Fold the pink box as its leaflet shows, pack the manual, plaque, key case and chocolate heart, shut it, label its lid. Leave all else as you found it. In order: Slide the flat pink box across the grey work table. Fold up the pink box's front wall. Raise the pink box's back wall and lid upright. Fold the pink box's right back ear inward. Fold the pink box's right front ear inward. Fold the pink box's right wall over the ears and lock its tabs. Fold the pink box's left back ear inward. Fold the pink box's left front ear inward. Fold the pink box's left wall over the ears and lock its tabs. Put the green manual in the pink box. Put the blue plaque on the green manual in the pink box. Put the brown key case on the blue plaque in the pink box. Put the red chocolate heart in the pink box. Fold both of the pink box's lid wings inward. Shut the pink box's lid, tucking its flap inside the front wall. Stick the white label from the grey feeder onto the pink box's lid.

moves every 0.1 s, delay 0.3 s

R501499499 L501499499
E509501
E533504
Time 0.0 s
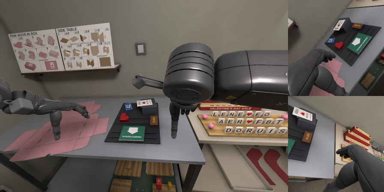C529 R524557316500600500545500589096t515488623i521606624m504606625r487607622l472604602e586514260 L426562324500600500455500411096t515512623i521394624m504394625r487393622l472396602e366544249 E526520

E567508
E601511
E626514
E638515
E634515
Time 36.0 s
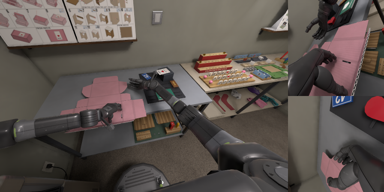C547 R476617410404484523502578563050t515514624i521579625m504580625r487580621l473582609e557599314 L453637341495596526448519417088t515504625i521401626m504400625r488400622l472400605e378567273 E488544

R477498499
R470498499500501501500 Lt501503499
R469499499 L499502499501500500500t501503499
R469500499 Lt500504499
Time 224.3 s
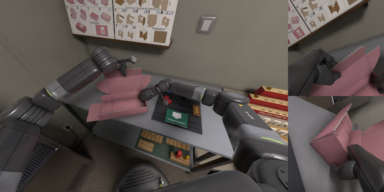C547 R504637374491589544402501479003t519548621i522566627m504566628r486566624l474565609e592576315 L473579376511596525503525403000t515460624i521447624m504448624r487450622l473450608e406566297 E488544

Rl496498500
Rl499497499 Li500521489r500502499
Rt501530481i499487496l502497499
hold
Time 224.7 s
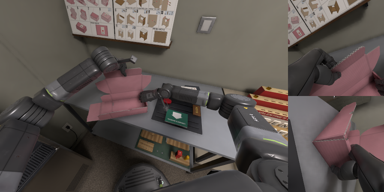C547 R504636374490581558402501481004t521547622i522565626m504566628r487565624l471565609e596577312 L473579377512596526503525403000t515459624i519447625m505448625r487450622l473450608e407565298 E488544

Ri500506500m500505500r500506500l498508500
Ri500510500m500509500r500511500l497513500 Li499520490r500501500
Ri499510500m500510500l497514500
Ri499509499m500507499r500509499l496513499
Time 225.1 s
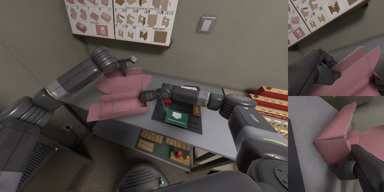C547 R504636374490581558402502481004t521547622i522565626m504566628r487565624l471565609e595577312 L473579377512596525503525403000t515459624i520447624m505448625r487450622l473450608e407565298 E488544

Ri499501500m500500499r499502500l499501500 Lt500465481i498520491r502505498
Ri500496500m500495500r499496500l500495500
Ri501493501m500493501r500493501l501492501
R498504497503498503500m500491501r500494500 Li499521489
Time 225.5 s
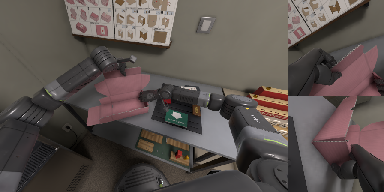C547 R505636375491580559402502482010t521553620i522578626m504577628r486578623l467582609e596577312 L472579377511596526503525403000t516459624i522446625m505448625r487451621l473450608e406565298 E488544

Ri501496500m500490500r501491500
Ri500494499m500489499r501488499l501498500
Ri500493499m500486497r502487498l501497499
Ri499492499m500484495r502485496l502497499
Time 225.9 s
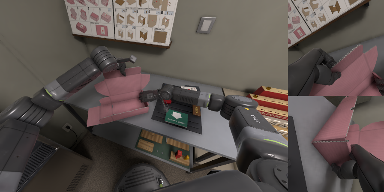C547 R505636375490579560402502482006t521552620i523572627m504573630r486574624l468575610e596578312 L472579377511596526503525403000t515459624i521446625m505448625r488452621l473450608e406565298 E488544

Rm500485495l501497499
hold
L501503499
R500505498 L501502499
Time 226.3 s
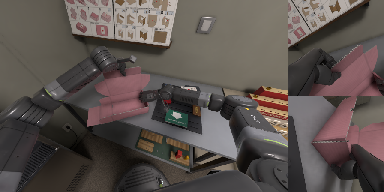C547 R505636375489579560402501481005t521550621i522569627m504570630r486571624l469572609e596578312 L472579377511596526503525403000t515459624i521446625m505448625r488452621l473450608e406565298 E488544

R500507498
R500508498 L502501499
hold
L501501499
L500501500
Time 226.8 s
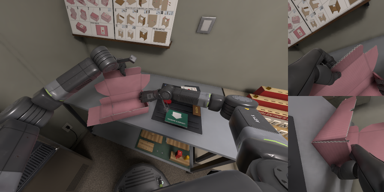C547 R505636375489579560402501481005t521550621i522569627m503570629r486570624l469571609e596578312 L472579377511596525503525403000t515459624i521446625m505448625r488452621l473450608e406565298 E488544

R501508498
hold
Ri499494498m501498497r501495497l504494501
Ri498491498m501494497r502492497l505495501
Rl504495501
R500508498l502496500
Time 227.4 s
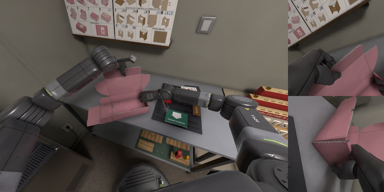C547 R505636375489579560402500481005t521550621i522569627m503570629r486570624l469571609e596578312 L473579377511596525503525403000t515459624i521446625m505448625r488452621l473450608e406565298 E488544

Rm500494497 Lt501466481i498520490
Rr501492497l501496500
hold
Li497518491
hold
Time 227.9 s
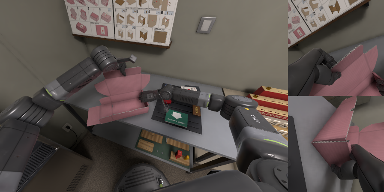C547 R505636375489579560402501481005t521550621i521569627m504571628r487571623l471570610e596578312 L473579377511596525503525403000t516459624i522446625m505449625r488452621l473450608e406565298 E488544

hold
R500507498t500515492i500496499m500497499r500496499l501498500 Li499521490m499508496
R500506498t501500500i500500501m500500501r500499500l500499500
R500504498t500499500i500501500m500501500r500501500l500501500
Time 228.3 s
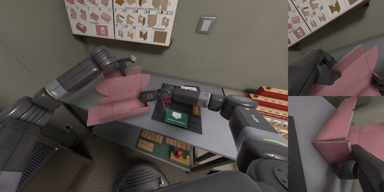C547 R505636375489579560402501481005t521550621i521569627m504571627r487571623l471570610e596578312 L473579377511596525503525403000t515459624i520446625m505448625r488452621l473450608e406565298 E488544

R501503499t500499500i500502500m500502500r500502500l500502500
R501501499502499500500t500499499i500503499m500503499r500503500l500503500
R500500499500499500500t500499499i500503499m500503499r500503500l500504500
R499499499497498499500t497483502i500506499m500506499r500507499l501507499
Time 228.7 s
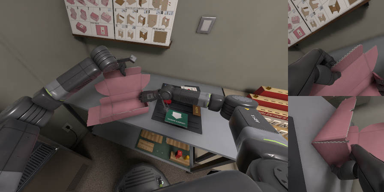C547 R505636374489579560402500481009t521547622i521570627m504571628r487571623l470571610e596578312 L472579377511596525503525403000t515459624i521446625m503449625r488452621l473450608e406565298 E488544

R497497499494497499500t495475502i500503499m500504499r500505499l501505499e495493506
R496495499493496499500t494478503i500500499m500500499r500502499l502501499
R495494499493496499500t496489501i500496500m500496499r500497499l501497500
R496495499493497498500m500495499r500495500l501496500
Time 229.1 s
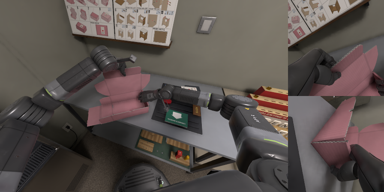C547 R505636374488581557402501479022t520539622i521575626m504576627r487577622l471577610e595576313 L473579377511596525503525403000t515459624i521446625m503449625r488452621l473450608e406565297 E488544

R496495499493497498500r500495500
R497496499495498499500m500498500
hold
Rr500499500
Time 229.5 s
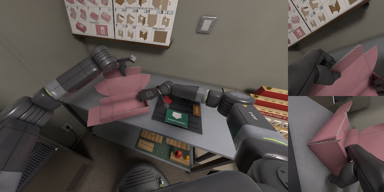C547 R503634374488587548403500474035t515523624i521572626m504573625r487575622l472575609e592575315 L473579377511596525503525403000t515459624i521446625m503449625r488452621l473450608e406565297 E488544

hold
hold
R503503499507500502500
R505506499513499503500
R506509498514499504500
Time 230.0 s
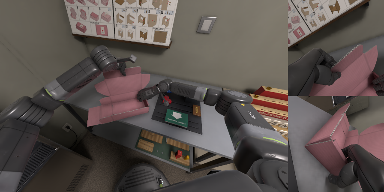C547 R502634373487588545404500473034t515523624i521572626m504572625r487572622l473574609e592575315 L473579376511596525503525403000t515459624i521446625m503449625r488452621l473450608e406565297 E488544

R504507498511499503500
R503507498506500502500
R502509498
hold
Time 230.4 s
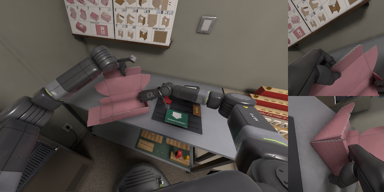C547 R504636374483580557404500472034t515523624i521572626m504572625r487572622l473574609e596577312 L473579376511596525503525403000t515459624i521446625m503449625r488452621l473450608e406565297 E488544

hold
hold
Rt500497501i500503500m500502500r500503500l500503500 L499501498507500502500t500474488i499516493m501505498r500503498
Rt500491501i500508500m500508500r500508500l500508500 L499501496515500504500t500491497i500506498m500502499r500501499
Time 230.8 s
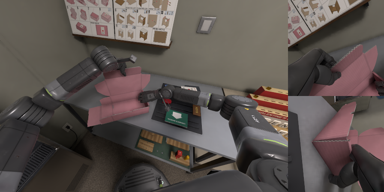C547 R504636374483579559404499473034t515523624i521572626m504572625r487572622l473574609e596578312 L473579377511596525503525403000t515459624i521446625m503449625r488452621l473450608e406565298 E488544

Rt500486500i500513500m500513500r500513500l500514500 L499501496519500506500t500501500i500499500m500499500r500499500l500499500
Rt500483500i500517500m500517500r500515500l501513499 L499500496519500506500t500501500m500499500r500499500l500498500e491511492
Rt500484500i500516500m500516500r500516500l501511498e501500499 L499494491515500505500t500501500i500498500m500498500r500498500l500497500e491505493
R502506498t500489500l500506498 L499485484510500503500t499502500i500498500m500497500r500497500l500497500
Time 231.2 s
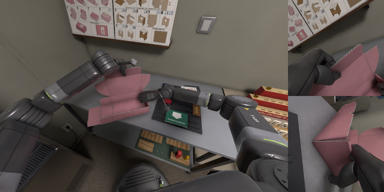C547 R504636374483579559404499473044t515518625i521576626m504576626r487577622l472579610e596578312 L473579376508593537502537407000t515460624i520446625m503448625r488452621l473450608e404569296 E488544

R501496497l499505498 L499475477505500501500t499505500i500495500m500493500r500492500l499494500
R499483495501501500500l499503499 L499471473t499511500i500489500m500487500r500487500l499487501
R499466492499503501500 L498468471t500515500i500485500m501487500r500483501l498482501
R499454490496506501500 L494470469t500518500i500482500m501486500r500482501l499482501
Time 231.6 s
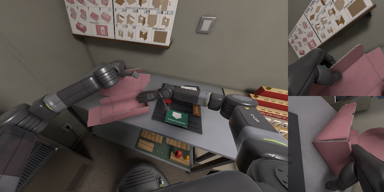C547 R504636374483579559404500473079t515500625i521594626m504594626r487594622l473593608e596577312 L472576373503585553500553415003t516463625i521443625m503446625r488449621l473447608e401569293 E488544

R497452488492508501500 L479482469498500497500t500515500i500487500m501485501l500487501e476491485
R494457488490510500500 L463496469496501494500r500489500l501489500e463499470
R488472490488512500500 L450507471494501493500m500493500r500492499l501492500e455505457
R484487492486513500500 L448510472493501493500e454505450
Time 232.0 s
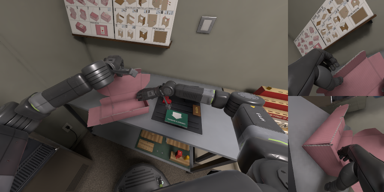C547 R504623371486581557402498478081t515499625i521594626m504595626r487595622l472595607e599570312 L470565361504584554500554416037t515479625i521425625m504430625r488430622l471428609e395565291 E488544

R482498493485514501500 L449510472493501492500r500497500
R483499495485515501500 L450510472493502492500
R483499494485515501500 L450512473494503493500
R483499494485515501500 L451516477493505496500
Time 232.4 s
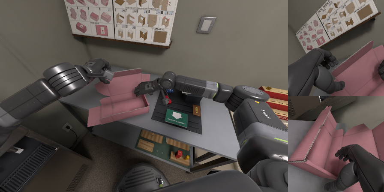C547 R501614367492589546400495492081t515499625i521595626m504595626r487595622l472595607e597567315 L455567352511587548503548412050t515486625i521421625m504421625r488421621l472418610e382566278 E488544

R483499494485514501500e479497511 L458524487493509500500
R483499495485514501500 L466531498493514504500
R484500495485515501500 L474536506494517506500
R484503495486514501500 L478536510494517507500
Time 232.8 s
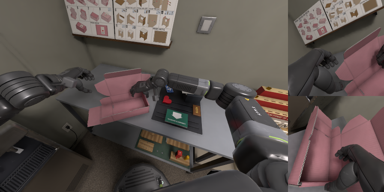C547 R493615365499597525401495516081t515499625i521594626m504595626r487595622l472595607e588567320 L433573341521590538502538408051t515486625i521421625m504420625r488420622l472418610e366565249 E488544

R486516496489511500500 L481535511495518508500
R488531498492507500500 L481535512496518509500
R492543498496504500500 L480535517499518508500
R494545499 L478534523503518506500
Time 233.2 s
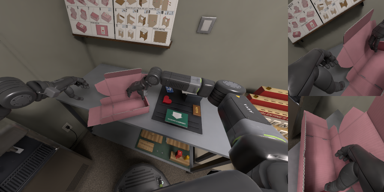C547 R486616362500600505407499536081t515499625i521595626m504595626r487595622l472595607e581568323 L423587343521595525479529407051t515486625i521421625m504420625r488420622l472418610e365565244 E488544

R496538499 L477531530509517503500
R498528500 L478526532512515501500
R500519500 L485516522509509501500
R502515499e498504499
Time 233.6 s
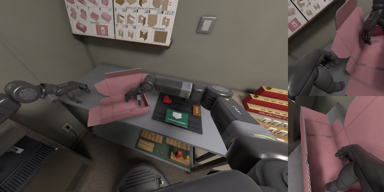C547 R483632362501600499409501540081t515499625i521595626m504595626r487595622l472595607e576577322 L414601351518596520454527415051t515486625i521421625m504420625r488420622l472418610e368570249 E488544

R502508499
hold
Rt500502500m500500501
Rt500506500i500498500m500498500
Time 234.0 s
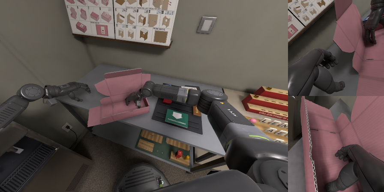C547 R482639362500600500408499540080t515499625i521595626m504593625r487595622l472595607e575579321 L409607359520594528445534424051t515486625i521421625m504420625r488420622l472418610e370575252 E488544

Rt501511501i500496501
Rt500510501i500496500
Rt500508501i500497500
Rt500506501m500499501 L503498501
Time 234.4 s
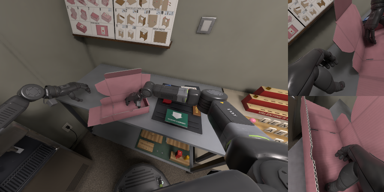C547 R482639362500600500408500540079t515500625i521594626m504594624r487595622l472595607e575579322 L409607359520594528445534424051t515486625i521421625m504420625r488420622l472418610e370575253 E488544

Rt500504500i500499500
Rt500503500
Rt500502500m500500501
hold
Rt500502500i500501500
Rt500501500 L504508505
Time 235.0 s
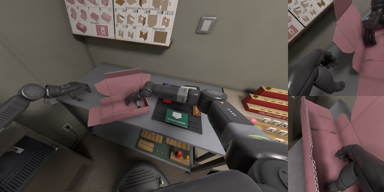C547 R482639362500600501408499540079t515500624i521593626m504593625r487595622l472595607e575579322 L410607359520594528445534424051t515486625i521421625m504420625r488420622l472418610e370575253 E488544

L509525514e509511514
L515539520e514517519
L517541518e515518518
L517537512501500500500e513517512
L517532505
Rt500501500 L519525495
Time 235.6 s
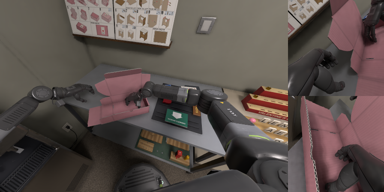C547 R482639362500600501408499540079t515499624i521594626m504593625r487595622l472595607e575579322 L413617364520594527445534424051t515486625i521421625m504420625r488420622l472418610e375580259 E488544

Rm500501501 L520513482
L522504472
L525500470502498499500
L529501474503495498500i501500500
